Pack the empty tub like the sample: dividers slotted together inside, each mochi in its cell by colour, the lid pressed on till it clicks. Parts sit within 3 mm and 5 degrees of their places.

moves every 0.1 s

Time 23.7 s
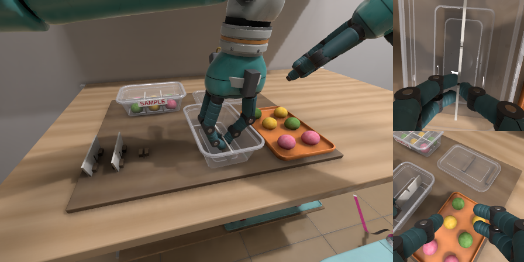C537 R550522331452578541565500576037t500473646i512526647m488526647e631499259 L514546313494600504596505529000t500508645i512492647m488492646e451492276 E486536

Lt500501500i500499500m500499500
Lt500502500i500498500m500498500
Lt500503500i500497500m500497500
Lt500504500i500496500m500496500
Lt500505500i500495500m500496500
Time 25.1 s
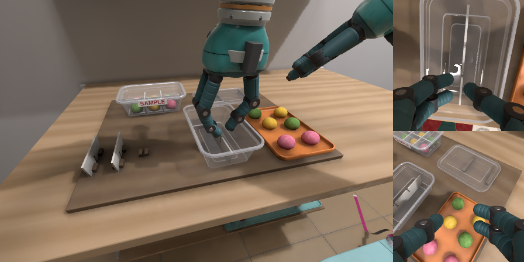C537 R550522331452578541565500576037t500473646i512526647m488526647e631499259 L512536312494600506596504528012t500515646i512486647m488486646e449487277 E486536

L471480494505501501500e464477505
L459490491507501501500
L452497489508502501500
L450499489508502501500
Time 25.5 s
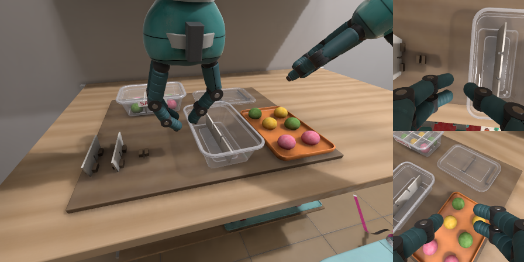C537 R550522330452578541565500576037t500473646i512526647m488526647e631499259 L494532309493598517596502526012t500515646i512486647m488486646e430482277 E486536

L451499489508502502500
L453500490508502502500
L455502490508502501500
L458504491507502501500
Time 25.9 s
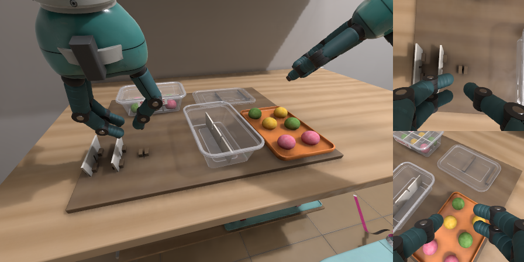C537 R550522331452578541565500576037t500473646i512526647m488526647e631499259 L476532305492595529597501524012t500515646i512486647m488486646e408481268 E486536

L470511494505501501500
L483518497503501501500
L494518498
L498512500
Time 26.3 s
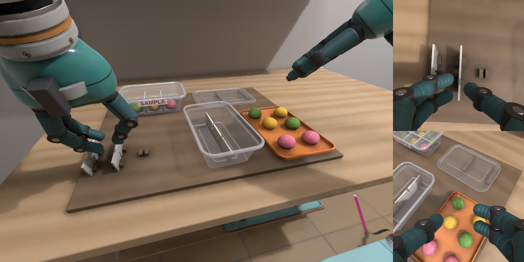C537 R550522331452578541565500576037t500473646i512526647m488526647e631499259 L467538303492594534597501522012t500515646i512486647m488486646e400484262 E486536

L500506500
hold
hold
hold
L501505501
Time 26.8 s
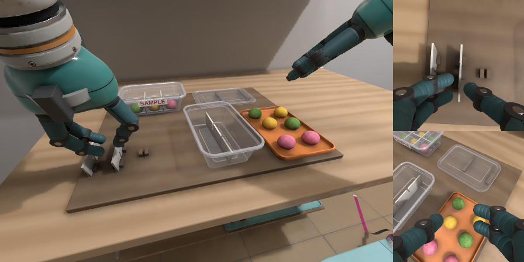C537 R550522331452578541565500576037t500473646i512526647m488526647e631499259 L467539303492594534597501522012t500515646i512486647m488486646e400485262 E486536

L501510502
L501513501
L501514501501499499500
L501511501
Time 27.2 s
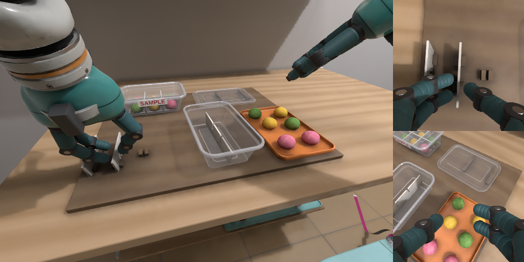C537 R550522331452578541565500576037t500473646i512526647m488526647e631499259 L467545304492594534597500523012t500515646i512486647m488486646e400488261 E486536

L500506500500500500500
hold
L500501500
Lt500496500i500504500m500504500
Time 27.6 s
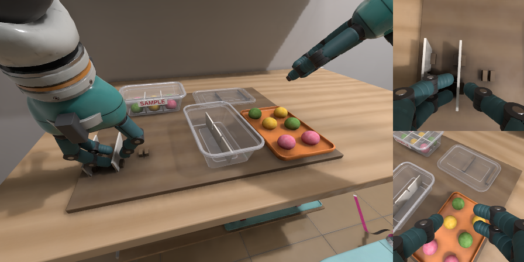C537 R550522331452578541565500576037t500473646i512526647m488526647e631499259 L467546304492594534597500523012t500515646i512486647m488486646e401489261 E486536

Lt500495500i500505500m500505500
Lt500495500i500505500
Lt500495500i500506500m500505500
Lt500495500i500505500m500505500
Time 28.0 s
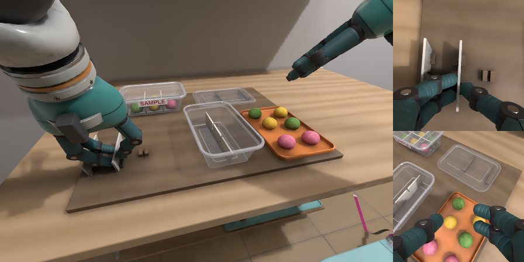C537 R550522331452578541565500576037t500473646i512526647m488526647e631499259 L467546304492594534597500523002t500510646i512491647m488491647e401489261 E486536

Lt500497500i500505500m500505500
Lt500497499i500502499m500502499
Lt500494496i500505497m500504497
Lt500491495i500507496m500506496
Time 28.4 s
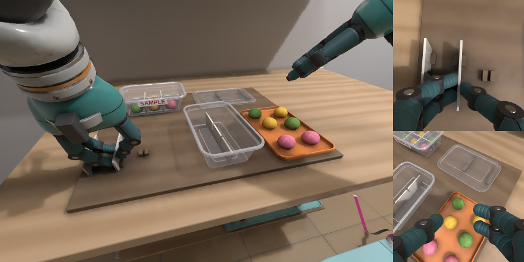C537 R550522331452578541565500576037t500473646i512526647m488526647e631499259 L467546304492594534597500523000t500509646i512492647m488492647e401489261 E486536

hold
hold
Lm500506498
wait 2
L500494500
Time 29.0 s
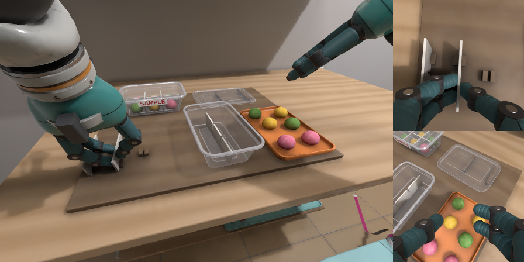C537 R550522331452578541565500576037t500473646i512526647m488526647e631499259 L467546304492594534597500523000t500508645i512493647m488492646e401489261 E486536

L500486500
L500476500
L501470500500501500500
L502470502500503500500
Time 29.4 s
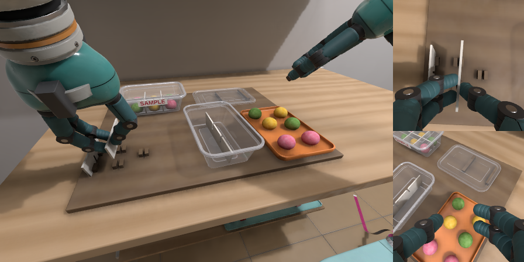C537 R550522331452578541565500576037t500473646i512526647m488526647e631499259 L468537304492594534597500522000t500508645i512493647m488492646e400484262 E486536

L505473504500506500500
L508483505500510500500
L511493507500514500500
L514498508500516500500
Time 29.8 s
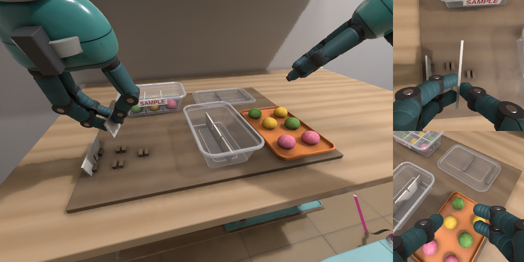C537 R550522331452578541565500576037t500473646i512526647m488526647e631499259 L471529306497594535600500508000t500508645i512493647m488492646e401479264 E486536

L515500508500517499500
L515500509500518499500
L515500509500518499500
L515500509500518499500
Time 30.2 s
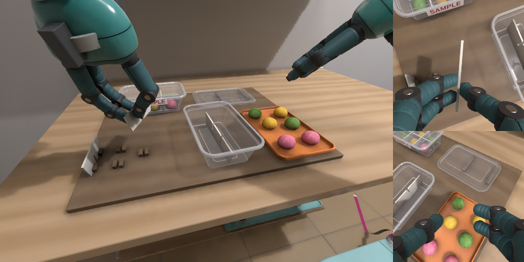C537 R550522331452578541565500576037t500473646i512526647m488526647e631499259 L478529310507594534598500481000t500508645i512493647m488492646e403478266 E486536

L515500508501517500500
L515500508501517500500
L515500509500518499500
L515500509500518499500
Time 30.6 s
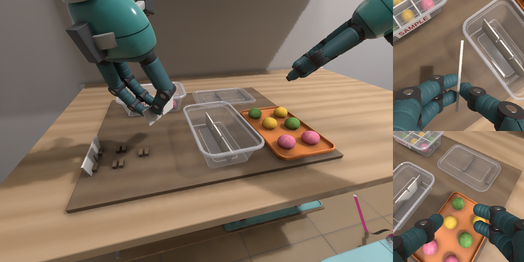C537 R550522331452578541565500576037t500473646i512526647m488526647e631499259 L485529314516594531590500456000t500508645i512493647m488492646e405477268 E486536

L515499509500518499500
L515500509500517499500
L514500508501517500500
L514500508501517500500
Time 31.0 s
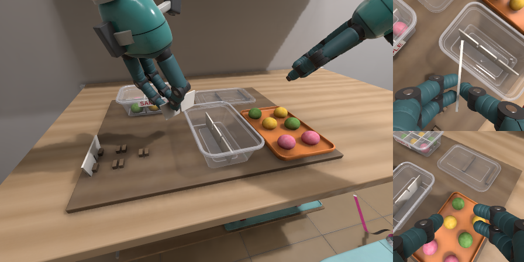C537 R550522331452578541565500576037t500473646i512526647m488526647e631499259 L492529317523594526575500433000t500508645i512493647m488492646e409477270 E486536

L515500509500517499500
L516500509500518499500
L516499509500518500500
L515500509500517500500
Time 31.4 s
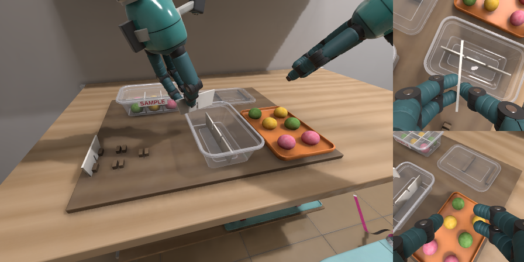C537 R550522331452578541565500576037t500473646i512526647m488526647e631499259 L499529321530594519554500416000t500508645i512493647m488492646e415477273 E486536

L514501509501517499500
L514502508501516499500
L513504508500515500500
L509510506500511500500
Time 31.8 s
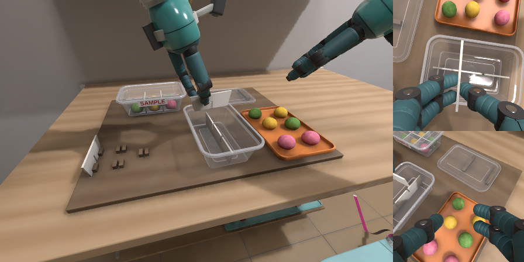C537 R550522330452578541565500576037t500473646i512526647m488526647e631499259 L505530325534594511532500405000t500508645i512493647m488492646e423477276 E486536

L505515503500506500500
L502515501
L501511500
L500506500
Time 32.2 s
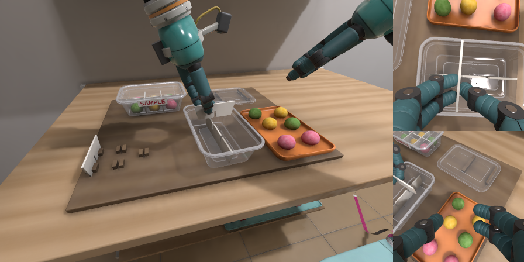C537 R550522331452578541565500576037t500473646i512526647m488526647e631499259 L506536325534594509527500404000t500508645i512493647m488492646e425480276 E486536

hold
hold
L499501498501500501500
L499503497502499502500
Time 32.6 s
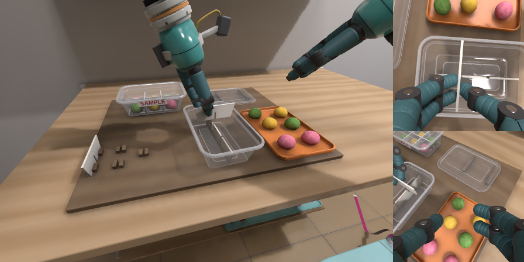C537 R550522331452578541565500576037t500473646i512526647m488526647e631499259 L506536325533594510527501404000t500508645i512493647m488492646e425480276 E486536

L499506498502498502500
L499508498502499502500
L500510499
L500511500
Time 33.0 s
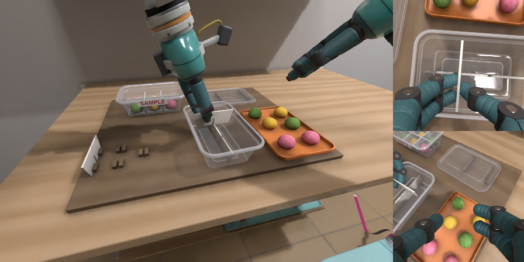C537 R550522331452578541565500576037t500473646i512526647m488526647e631499259 L506540324531594513528504404000t500508645i512493647m488492646e425481276 E486536

L500509500
L500505500t500494498i500505498m500505498
Lt500498499i500502499m500502499
Lt500501500i500499500m500499500
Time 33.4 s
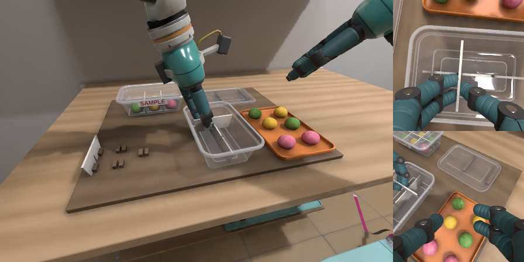C537 R550522330452578541565500576037t500473646i512526647m488526647e631499259 L506542324531594513528504404000t500509645i512493647m488492646e425483275 E486536

Lt500502500i500498500m500498500
Lt500503500i500497500m500496500
Lt500504500i500496500m500495500
Lt500504500i500495500
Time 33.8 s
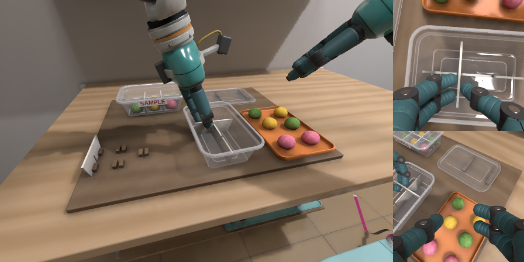C537 R550522331452578541565500576037t500473646i512526647m488526647e631499259 L506542324531594513528504404006t500512646i512490647m488489646e425483275 E486536

Lt500503500
Lt500502500
hold
hold
hold
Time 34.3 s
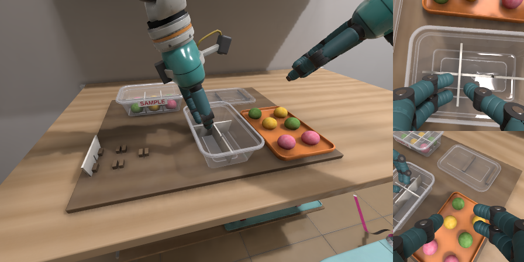C537 R550522331452578541565500576037t500473646i512526647m488526647e631499259 L506542324531594513528504404012t500515646i512486647m488486647e425483275 E486536

L500489500500499500500
L499478500
L496475498500497500500
L492480496499493500500
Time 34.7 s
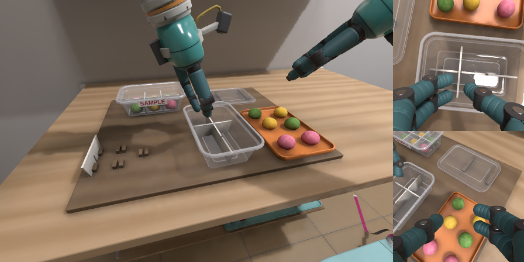C537 R550522331452578541565500576037t500473646i512526647m488526647e631499259 L505534324530594514532504405012t500515646i512486647m488486647e423479276 E486536

L487488493499488500500
L482495491500484500500
L481499490500483500500
L481500491500484500500
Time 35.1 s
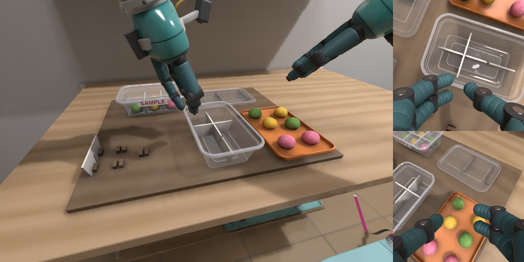C537 R550522330452578541565500576037t500473646i512526647m488526647e631499259 L497531320527594521553503415012t500515646i512486647m488486647e416477273 E486536

L481501490500483500500
L480501490499482500500
L481500490499483500500
L482500490500484500500
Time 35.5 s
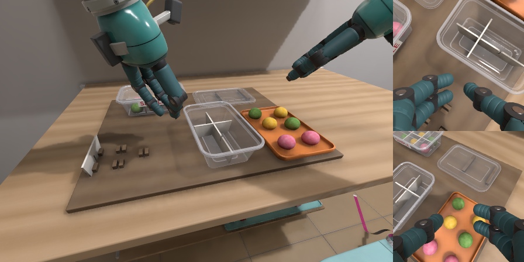C537 R550522331452578541565500576037t500473646i512526647m488526647e631499259 L488531316522594527573503432012t500515646i512486647m488486647e408477269 E486536

L481500490500483501500
L480500490499482501500
L481500491499483500500
L482500491500484500500
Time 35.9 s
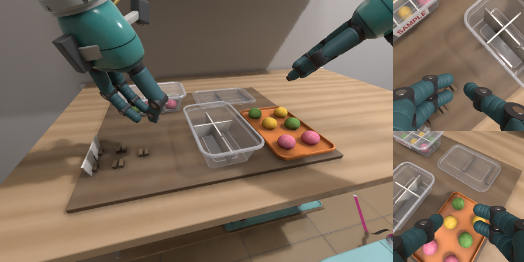C537 R550522331452578541565500576037t500473646i512526647m488526647e631499259 L480531312514594531588502453012t500515646i512486647m488486647e402477266 E486536

L481500490500483500500
L481500490500482500500
L481500491499483500500
L481500491499483500500
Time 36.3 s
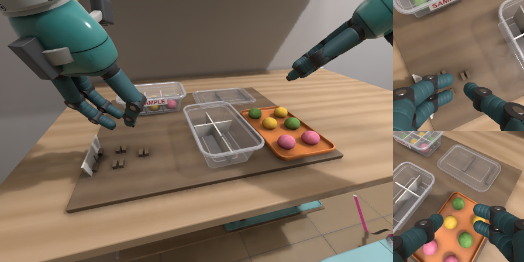C537 R550522331452578541565500576037t500473646i512526647m488526647e631499259 L471531308506594534598501478012t500515646i512486647m488486647e397477262 E486536

L481501491500483501500
L481500491500483501500
L482500490499483500500
L482501491500483500500
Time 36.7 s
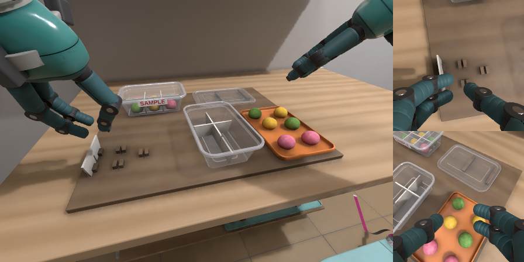C537 R550522331452578541565500576037t500473646i512526647m488526647e631499259 L462531304497594534600501504012t500515646i512486647m488486647e394478259 E486536

L483503491500484500500
L484506492500486500500
L489512495499490500500
L495518497499495500500
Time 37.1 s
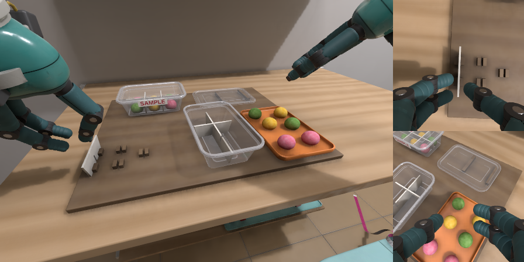C537 R550522331452578541565500576037t500473646i512526647m488526647e631499259 L457535301492594532597501523012t500515646i512486647m488486647e391480255 E486536

L498516499
L500511500
L500506500
hold
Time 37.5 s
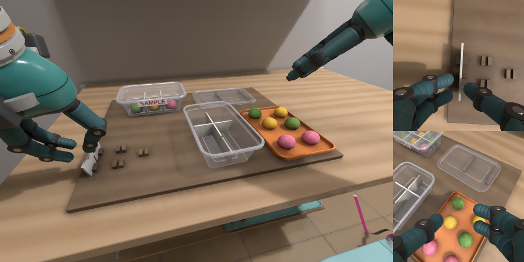C537 R550522331452578541565500576037t500473646i512526647m488526647e631499259 L456540301491594532597501523012t500515646i512486647m488486647e391483255 E486536

hold
hold
L501504501501500500500
L502509503502500500500
L502512503
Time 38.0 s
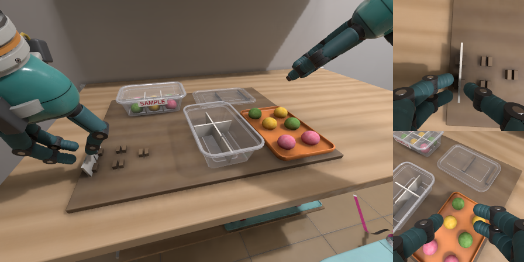C537 R550522331452578541565500576037t500473646i512526647m488526647e631499259 L456541301491594533597501523012t500515646i512486647m488486647e391484254 E486536

L501513502501500500500
L500510500
L500506500
hold
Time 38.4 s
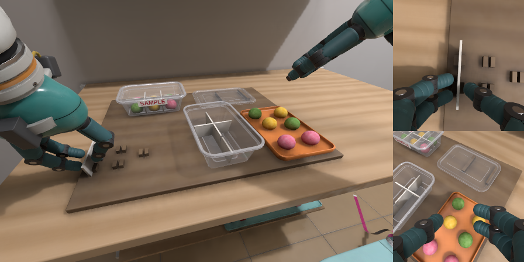C537 R550522330452578541565500576037t500473646i512526647m488526647e631499259 L457546302491593535597501523012t500515646i512486647m488486647e392487254 E486536

L500501500
Lt500496500i500505500m500504500
Lt500495500m500505500
Lt500495500i500506500m500505500
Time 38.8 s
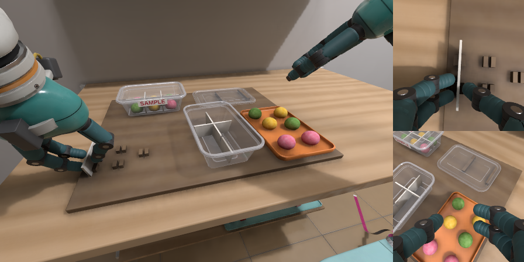C537 R550522331452578541565500576037t500473646i512526647m488526647e631499259 L457546302491593535597501523007t500512646i512489647m488488647e392487254 E486536

Lt500495500i500506500m500505500
Lt500495500i500506500m500505500
Lt500499500i500501500m500501500
Lt500496498i500503498m500503498
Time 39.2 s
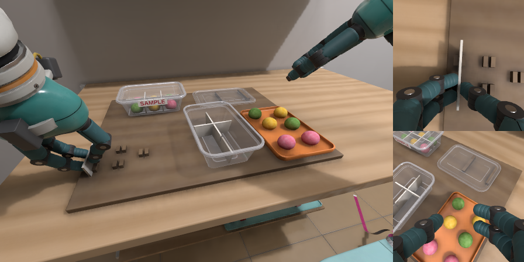C537 R550522330452578541565500576037t500473646i512526647m488526647e631499259 L457546302491593535597501523000t500509646i512492648m488492647e392487254 E486536

Lt500493496i500505497m500505497
Lt500491495i500507496m500506497
Lt500492496
Li500507497m500506498
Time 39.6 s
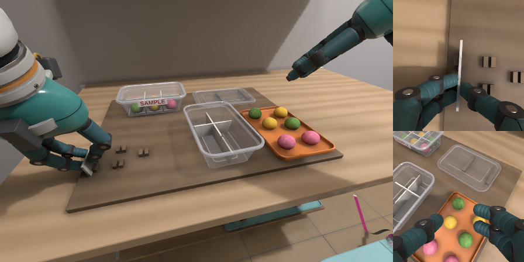C537 R550522330452578541565500576037t500473646i512526647m488526647e631499259 L457546302491593535597501523000t500508645i512493646m488492646e392487254 E486536

Lt500492497
hold
L501499500
L500493500
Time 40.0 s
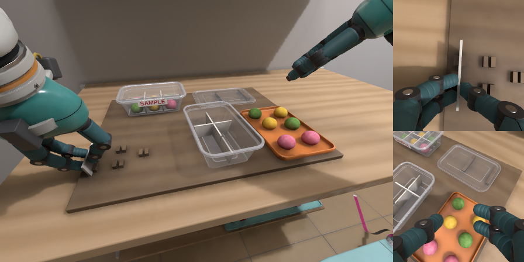C537 R550522331452578541565500576037t500473646i512526647m488526647e631499259 L457546302491593534597501523000t500508645i512493646m488492646e392487254 E486536

L500486500
L500477500
L500471500
L503469502500503500500
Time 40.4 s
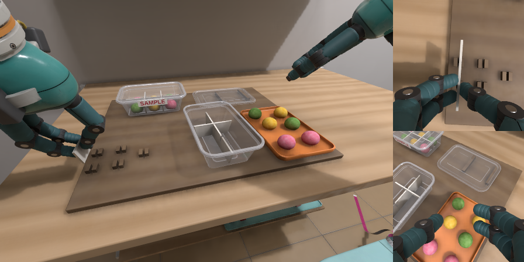C537 R550522331452578541565500576037t500473646i512526647m488526647e631499259 L457536302491593535597500523000t500508645i512493646m488492647e391482255 E486536

L507474502500506500500
L512483503500510500500
L516493504500514500500
L518498505500517500500
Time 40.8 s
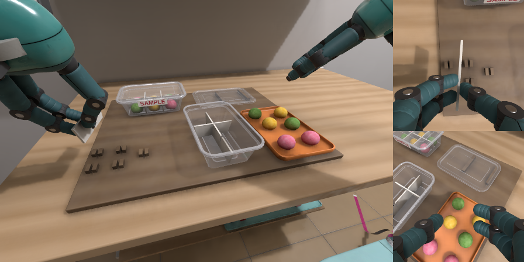C537 R550522331452578541565500576037t500473646i512526647m488526647e631499259 L462529303496593535600501508000t500508645i512493646m488492647e393477258 E486536

L520499506500518500500
L521500506500518499500
L521501505500518499500
L519500505500517500500
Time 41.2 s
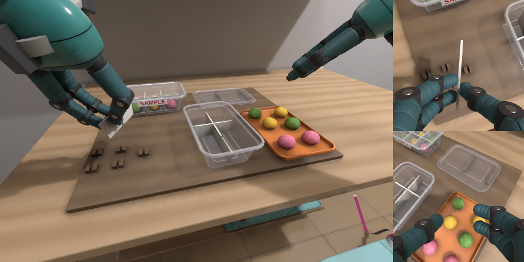C537 R550522330452578541565500576037t500473646i512526647m488526647e631499259 L471529305506593535598501481000t500508645i512493646m488492647e396477261 E486536

L519500505501517500500
L520500505501517499500
L521500505500517499500
L521500506500518499500
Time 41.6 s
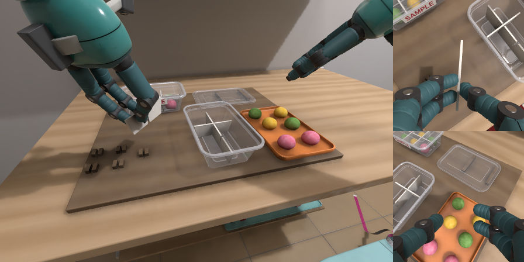C537 R550522330452578541565500576037t500473646i512526647m488526647e631499259 L480529307515593533590501456000t500508645i512493646m488492647e400477264 E486536

L520500506500518499500
L519499505500517500500
L519499505500517500500
L520500506500517499500
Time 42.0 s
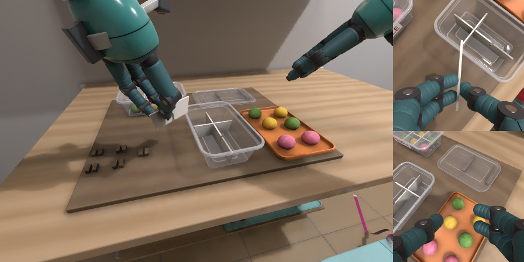C537 R550522331452578541565500576037t500473646i512526647m488526647e631499259 L489528310523593527575501434000t500508645i512493646m488492647e405477268 E486536

L521500506500518499500
L521500506501518499500
L521500505501518499500
L520500505500517500500
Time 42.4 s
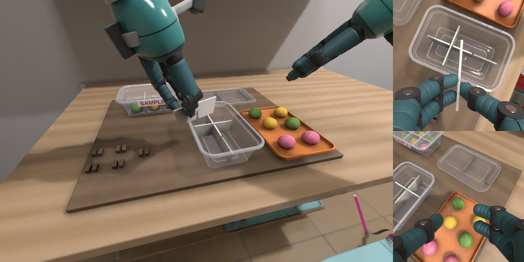C537 R550522330452578541565500576037t500473646i512526647m488526647e631499259 L499529312530593520554501416000t500508645i512493646m488492647e411477271 E486536

L519500506500516500500
L519502506500516500500
L518505505500515499500
L513510503500511499500
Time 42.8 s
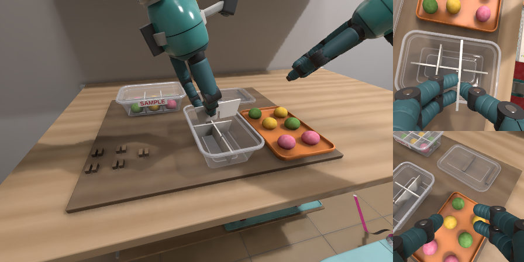C537 R550522331452578541565500576037t500473646i512526647m488526647e631499259 L506529314533593513535500406000t500508645i512493646m488492647e419477275 E486536

L507515502501506500500
L502514501
L500511500500501500500
hold
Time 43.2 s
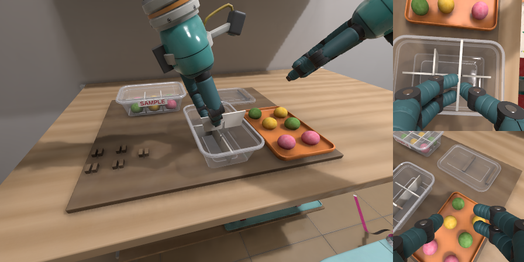C537 R550522331452578541565500576037t500473646i512526647m488526647e631499259 L509535315534593510527501404000t500508645i512493646m488492647e421481275 E486536

hold
L500500500
hold
hold
L500501499500499502500
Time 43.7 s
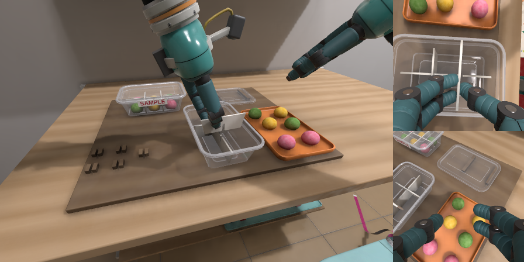C537 R550522331452578541565500576037t500473646i512526647m488526647e631499259 L509536314534593510527501404000t500508645i512493646m488492647e421481275 E486536

L500503498501498503500
L501506497501499503500
L500508498500499502500
L499510499
